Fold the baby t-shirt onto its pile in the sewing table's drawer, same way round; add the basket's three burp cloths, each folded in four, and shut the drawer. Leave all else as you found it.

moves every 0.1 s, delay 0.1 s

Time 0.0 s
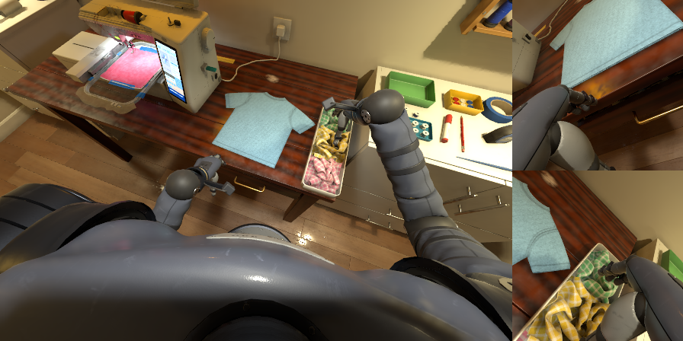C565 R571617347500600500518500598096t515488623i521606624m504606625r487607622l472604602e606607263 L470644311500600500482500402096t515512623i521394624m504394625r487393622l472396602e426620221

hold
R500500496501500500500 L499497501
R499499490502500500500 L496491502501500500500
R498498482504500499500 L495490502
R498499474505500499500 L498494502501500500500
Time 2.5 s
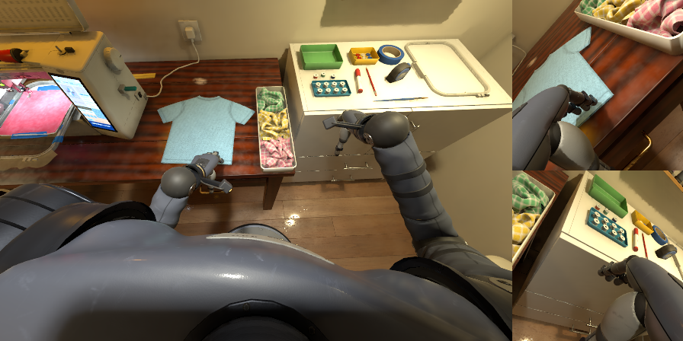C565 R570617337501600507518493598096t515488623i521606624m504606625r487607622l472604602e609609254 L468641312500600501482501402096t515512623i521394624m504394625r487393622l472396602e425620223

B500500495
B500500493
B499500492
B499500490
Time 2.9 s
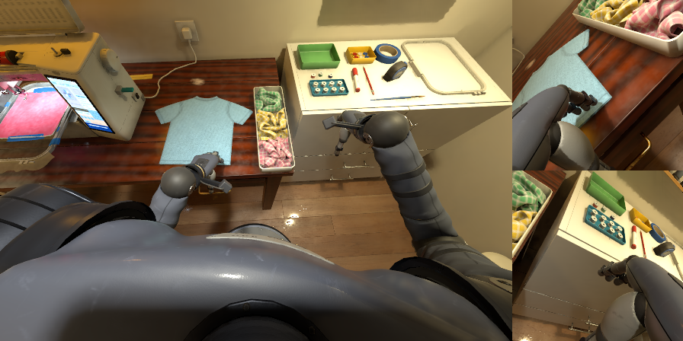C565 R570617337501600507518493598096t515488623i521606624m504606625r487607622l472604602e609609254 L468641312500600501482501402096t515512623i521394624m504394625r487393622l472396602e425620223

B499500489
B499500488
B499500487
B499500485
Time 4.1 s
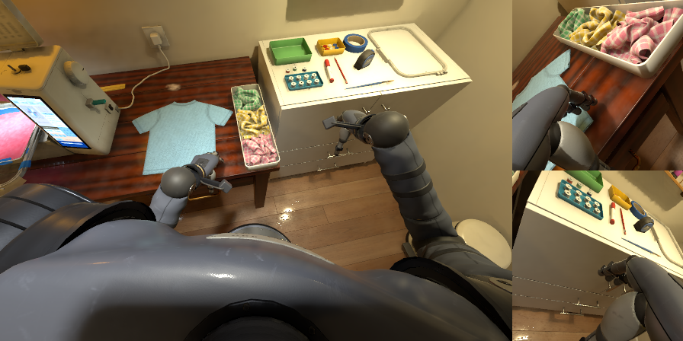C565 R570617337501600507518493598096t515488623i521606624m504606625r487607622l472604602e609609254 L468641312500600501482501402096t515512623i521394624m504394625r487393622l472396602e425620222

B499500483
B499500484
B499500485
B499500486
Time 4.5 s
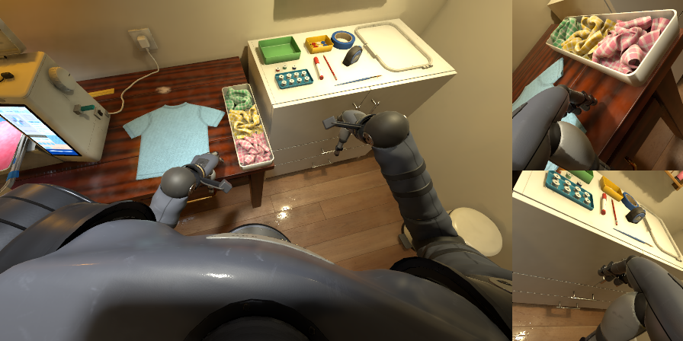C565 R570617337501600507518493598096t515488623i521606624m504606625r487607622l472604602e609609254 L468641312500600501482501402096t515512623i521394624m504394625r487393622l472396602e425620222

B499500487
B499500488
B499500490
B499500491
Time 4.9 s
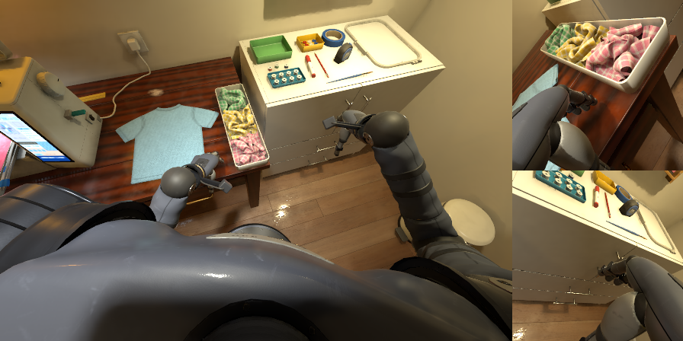C565 R570617337501600507518493598096t515488623i521606624m504606625r487607622l472604602e609609254 L468641312500600501482501402096t515512623i521394624m504394625r487393622l472396602e425620222

B499500492
B500500493
B500500495
hold
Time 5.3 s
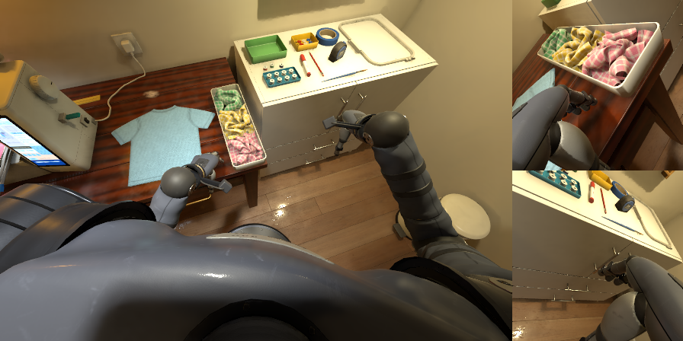C565 R570617337501600507518493598096t515488623i521606624m504606625r487607622l472604602e609609254 L468641312500600501482501402096t515512623i521394624m504394625r487393622l472396602e425620223

hold
B500500500
B500500499
hold
B500500498
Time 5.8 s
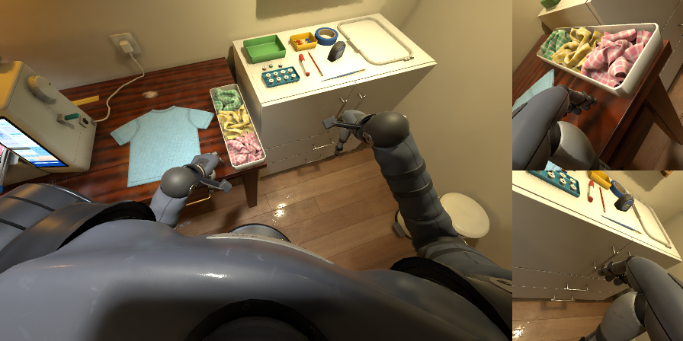C565 R570617337501600507518493598096t515488623i521606624m504606625r487607622l472604602e609609254 L468641312500600501482501402096t515512623i521394624m504394625r487393622l472396602e425620223

B500500497
B500500496
B499500496
B499500496
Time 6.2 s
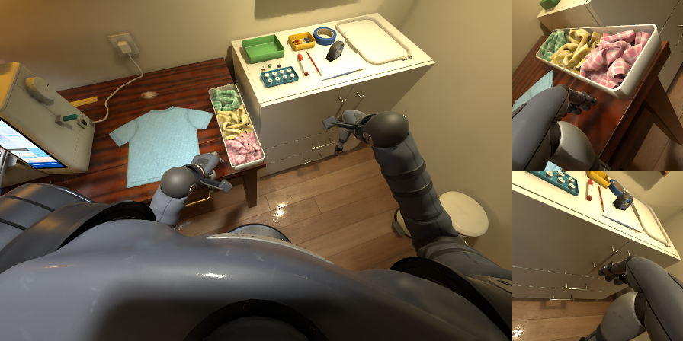C565 R570617337501600507518493598096t515488623i521606624m504606625r487607622l472604602e609609254 L468641312500600501482501402096t515512623i521394624m504394625r487393622l472396602e425620223

B500500496
B500500495
B499500494
B499500493
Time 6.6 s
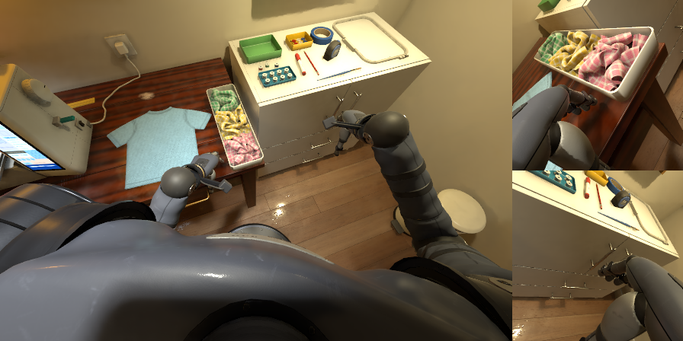C565 R570617337501600507518493598096t515488623i521606624m504606625r487607622l472604602e609609254 L468641312500600501482501402096t515512623i521394624m504394625r487393622l472396602e425620223

B500500493
B500500493
R500500501 B499500493
B499500493
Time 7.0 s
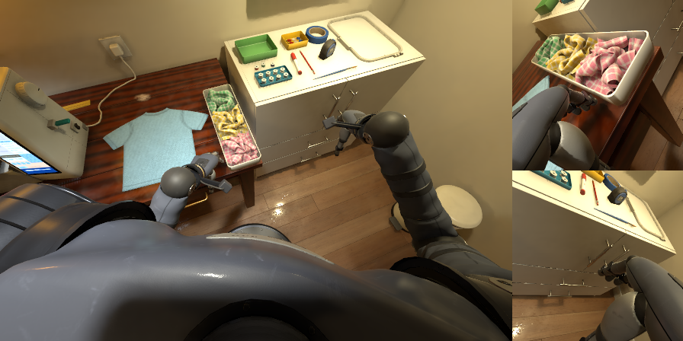C565 R570617337501600507518493598096t515488623i521606624m504606625r487607622l472604602e609609254 L468641312500600501482501402096t515512623i521394624m504394625r487393622l472396602e425620223

B500500492
B500500492
B499500492
B499500492
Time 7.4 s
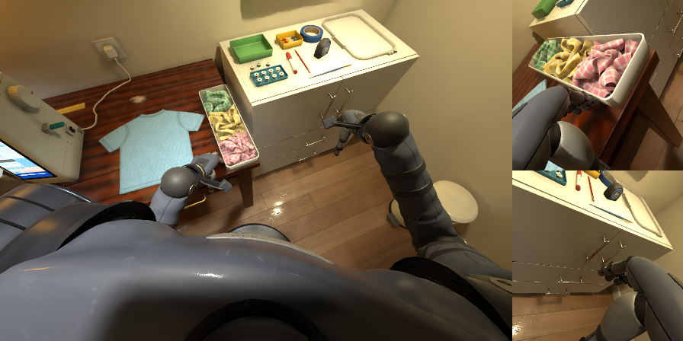C565 R570617337501600507518493598096t515488623i521606624m504606625r487607622l472604602e609609254 L468641312500600501482501402096t515512623i521394624m504394625r487393622l472396602e425620223

B499500491
B500500491
B500500491
B499500491
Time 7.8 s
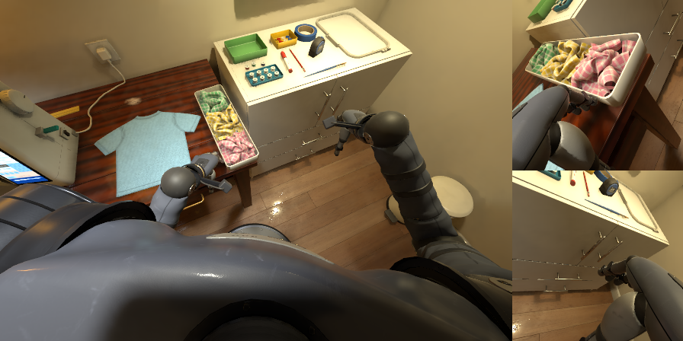C565 R570617337501600507518493598096t515488623i521606624m504606625r487607622l472604602e609609254 L468641312500600501482501402096t515512623i521394624m504394625r487393622l472396602e425620223

B499500491
B499500492
B499500492
B500500491
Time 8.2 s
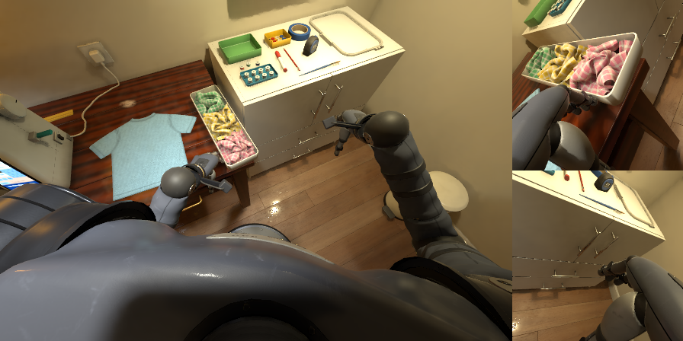C565 R570617337501600507518493598096t515488623i521606624m504606625r487607622l472604602e609609254 L468641312500600501482501402096t515512623i521394624m504394625r487393622l472396602e425620223

B500500491
B499500492
B499500493
B500500493
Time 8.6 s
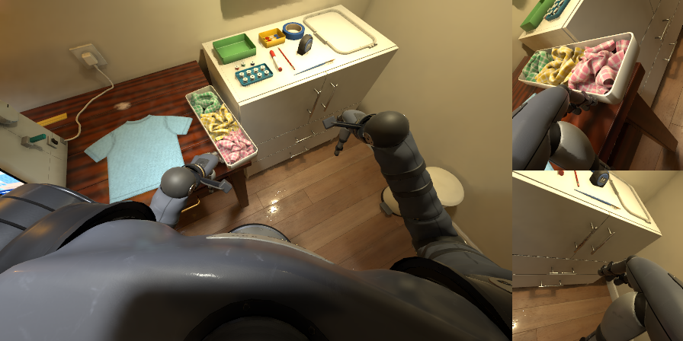C565 R570617337501600507518493598096t515488623i521606624m504606625r487607622l472604602e609609254 L468641312500600501482501402096t515512623i521394624m504394625r487393622l472396602e425620223

B500500493
B499500493
B499500494
B500500494
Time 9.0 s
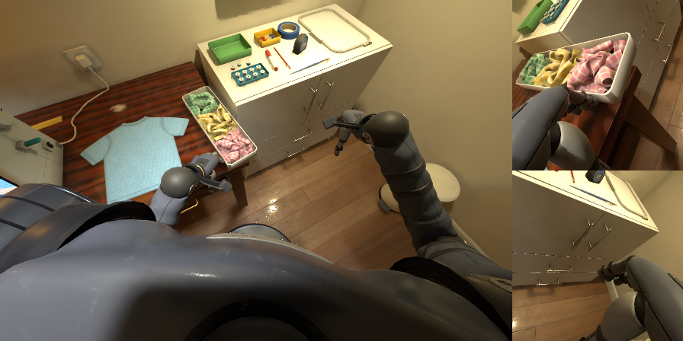C565 R570617337501600507518493598096t515488623i521606624m504606625r487607622l472604602e609609254 L468641312500600501482501402096t515512623i521394624m504394625r487393622l472396602e425620222

B500500494
B499500495
B499500496
B500500496
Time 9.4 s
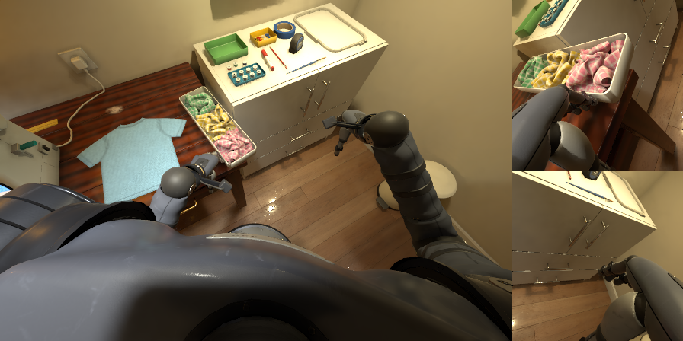C565 R570617337501600507518493598096t515488623i521606624m504606625r487607622l472604602e609609254 L468641312500600501482501402096t515512623i521394624m504394625r487393622l472396602e425620223

B500500496
hold
B500500498
hold
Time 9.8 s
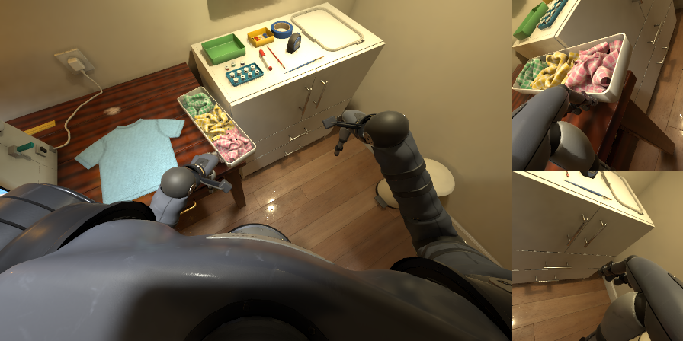C565 R570617337501600507518493598096t515488623i521606624m504606625r487607622l472604602e609609254 L468641312500600501482501402096t515512623i521394624m504394625r487393622l472396602e425620223

B500500499
hold
B500500498
B499500495
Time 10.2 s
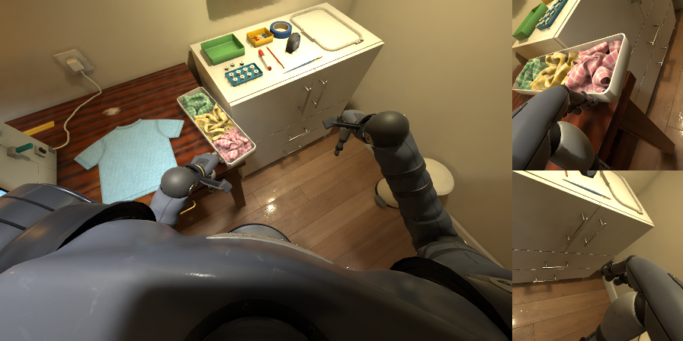C565 R570617337501600507518493598096t515488623i521606624m504606625r487607622l472604602e609609254 L468641312500600501482501402096t515512623i521394624m504394625r487393622l472396602e425620223

B499500491
B499500487
B499500485
B499500485
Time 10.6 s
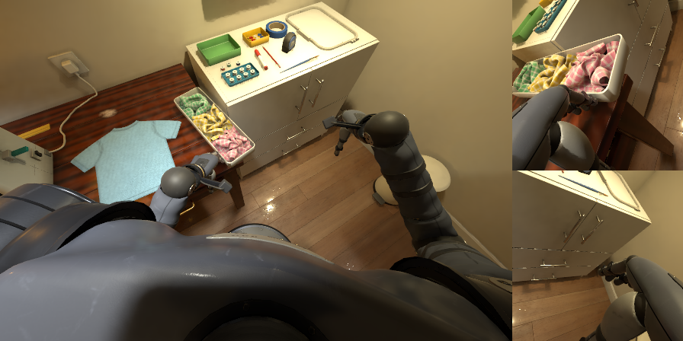C565 R570617337501600507518493598096t515488623i521606624m504606625r487607622l472604602e609609254 L468641312500600501482501402096t515512623i521394624m504394625r487393622l472396602e425620223

B499500486
B499500488
B500500491
B500500495
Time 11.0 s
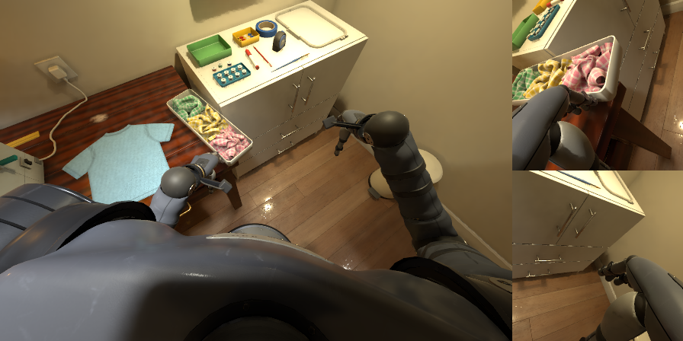C565 R570617337501600507518493598096t515488623i521606624m504606625r487607622l472604602e609609254 L468641312500600501482501402096t515512623i521394624m504394625r487393622l472396602e425620223

B497500499
B487500500
B474500501
B461500501
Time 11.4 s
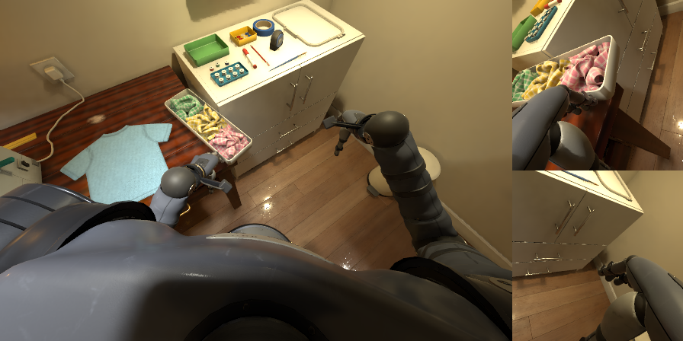C565 R570617337501600507518493598096t515488623i521606624m504606625r487607622l472604602e609609252 L468641312500600501482501402096t515512623i521394624m504394625r487393622l472396602e425620221

B451500501
B444500500
B442500500
B444500500
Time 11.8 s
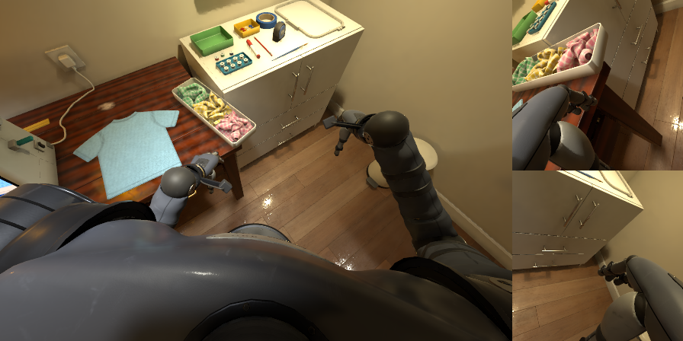C565 R570617337501600507518493598096t515488623i521606624m504606625r487607622l472604602e609609254 L468641312500600501482501402096t515512623i521394624m504394625r487393622l472396602e425620223

B450500500
B459500500
B471500501
B485500501
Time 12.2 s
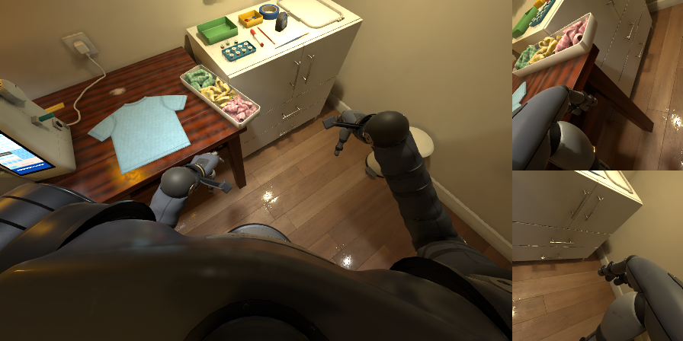C565 R570616337501600508518492598096t515488623i521606624m504606625r487607622l472604602e609609255 L468641313500600502482502402096t515512623i521394624m504394625r487393622l472396602e425620224

B496500503
B499500511
B499500524
B497500536
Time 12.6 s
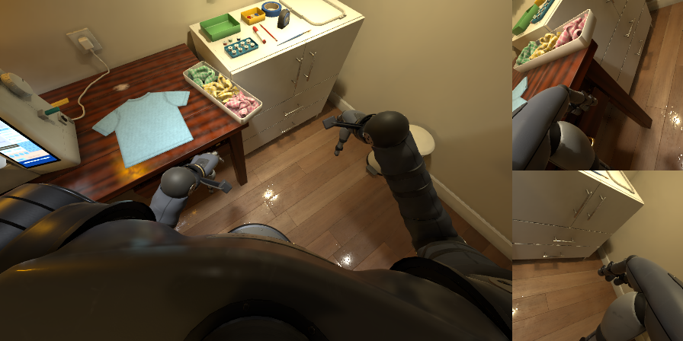C565 R570617337501600507518493598096t515488623i521606624m504606625r487607622l472604602e609609253 L468641312500600501482501402096t515512623i521394624m504394625r487393622l472396602e425620222

R498499499 B496500545
B495500554
R499500501 B495500562
L499500500 B494500568
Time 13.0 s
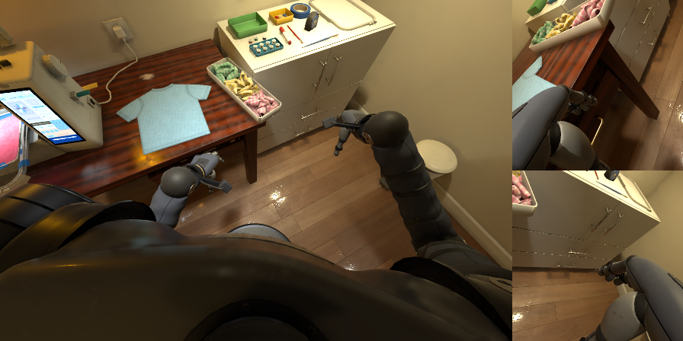C565 R570617337501600507518493598096t515488623i521606624m504606625r487607622l472604602e609609254 L468641312500600501482501402096t515512623i521394624m504394625r487393622l472396602e425620223

B493500572
L499500499 B493500575
B493500577
B493499576
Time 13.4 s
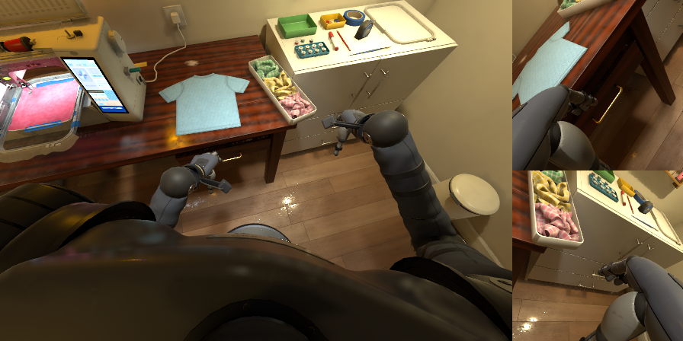C565 R570617337501600507518493598096t515488623i521606624m504606625r487607622l472604602e609609254 L468641312500600501482501402096t515512623i521394624m504394625r487393622l472396602e425620223

B494500573
B494500568
B494500562
B495500554
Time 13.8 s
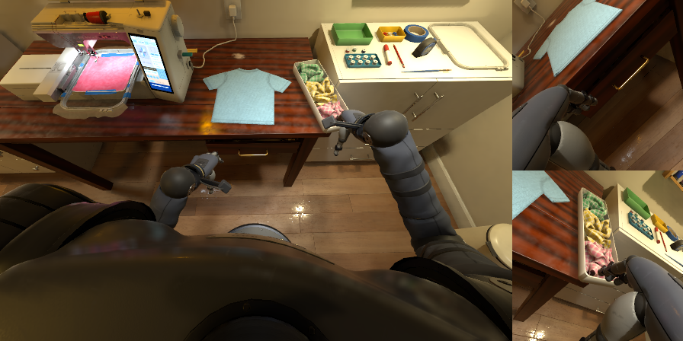C565 R570617337501600507518493598096t515488623i521606624m504606625r487607622l472604602e609609254 L468641312500600501482501402096t515512623i521394624m504394625r487393622l472396602e425620222

L501500500 B496500545
R501500500 B497500535
B497500524
B498500513
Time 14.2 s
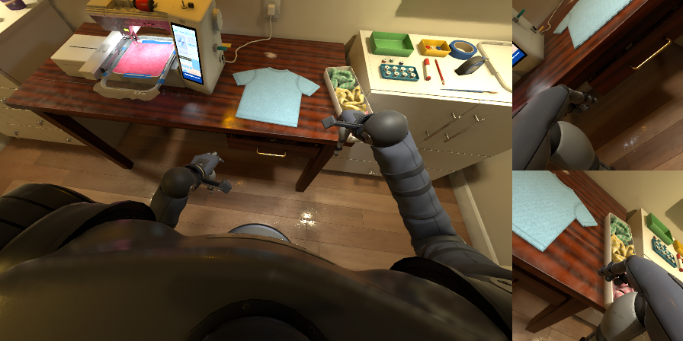C565 R570617337501600507518493598096t515488623i521606624m504606625r487607622l472604602e609609254 L468641312500600501482501402096t515512623i521394624m504394625r487393622l472396602e425620223

R501500499 L501499500
hold
hold
hold
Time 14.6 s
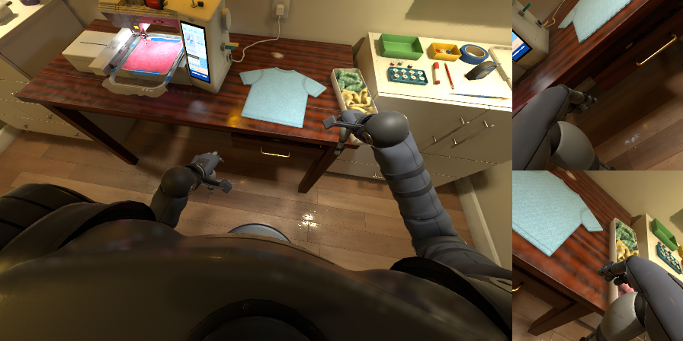C565 R570617337501600507518493598096t515488623i521606624m504606625r487607622l472604602e609609254 L468641312500600501482501402096t515512623i521394624m504394625r487393622l472396602e425620223

hold
R494503498502500500500t500504501i500496501m500496500r500496500l500497502
R488506497503500499500t500512501i500488501m500488500r500488500l500491505
R481510496505500499500i500487501m500488500r500488500
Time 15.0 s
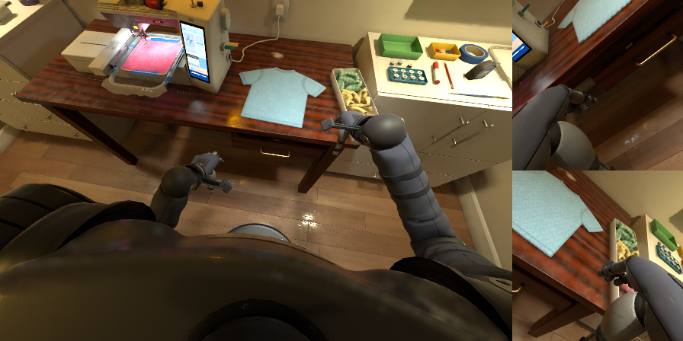C565 R568618337501600509518491598096t515491624i521602625m504604625r488604622l472603603e609610253 L468641312500600501482501402096t515512623i521394624m504394625r487393622l472396602e425620223

R476514495507500499500t500512500i500489500m500488500r500489500l501491504
R470519494509500498500t500512500i500489500m500488500r500488500l501490503
R465523494510500498500t500513500i500489500m500488500r500488500l500490502
R464527496511499498500t500513500i500489500m500488500r500488500l500488501
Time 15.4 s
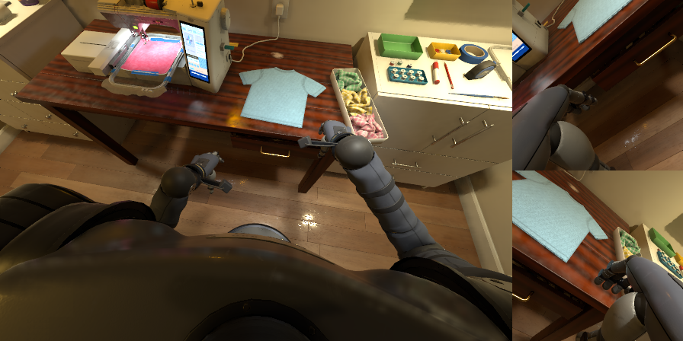C565 R557625335504598520517479596064t515507624i521586626m504587625r488587622l473589609e603615249 L468641312500600501482501402096t515512623i521394624m504394625r487393622l472396602e425620223

R466529498511499498500t500511500i500489500m500488500r500488500l500488500
R467531499512500498500t500502500i500498500m500499500r500494500l500494500e479512483
R468532501512500498500t501514498i500492499m500496499r500495500l500496500
R470533503510499498500t500503500i500497500m500496500
